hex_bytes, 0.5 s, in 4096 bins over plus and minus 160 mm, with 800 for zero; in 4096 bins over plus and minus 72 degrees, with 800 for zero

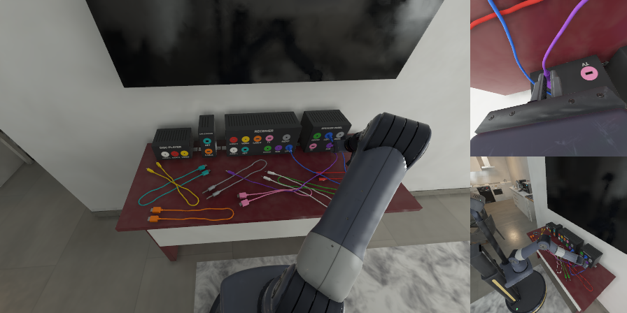R 471 621 645, -4 81 59, -100 0 -7, 11. Base. Head -6 46. Camera 676, 0 72 70, 100 0 0

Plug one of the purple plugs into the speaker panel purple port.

7E7816807800800800FFF800800800800800
